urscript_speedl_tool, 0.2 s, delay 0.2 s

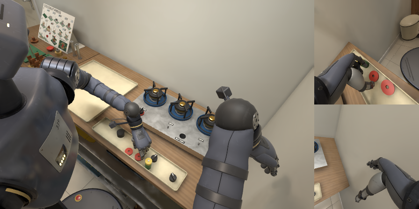R 270 439 243, 0 100 0, 100 0 6, 96, tips 15 -12 123, 21 106 124, 4 106 125, -13 107 122, -28 104 102. L -17 812 473, 0 100 -1, -53 1 85, 35, tips 15 -13 125, 15 -81 125, 6 -44 74, -10 -40 66, -21 -39 60. Base. Camera 871, 6 71 70, 100 -9 0

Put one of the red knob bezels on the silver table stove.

speedl(in_tool([0.000, 0.000, 0.000, 0.00, 0.00, 0.00]), a=5) # right
rq_move(0) # right
set_thumb([0.000, 0.000, 0.000]) # right
set_index([0.000, 0.000, 0.000]) # right
set_middle([0.000, 0.000, 0.000]) # right
set_ring([0.000, 0.000, 0.000]) # right
set_little([0.000, 0.000, 0.000]) # right
speedl(in_tool([0.000, 0.001, 0.005, 0.00, 0.00, 0.00]), a=5) # left
rq_move(163) # left
set_thumb([0.000, 0.000, 0.000]) # left
set_index([0.000, 0.000, 0.000]) # left
set_middle([0.000, 0.000, 0.000]) # left
set_ring([0.000, 0.000, 0.000]) # left
set_little([0.000, 0.000, 0.000]) # left
set_base([0.000, 0.000, 0.00])
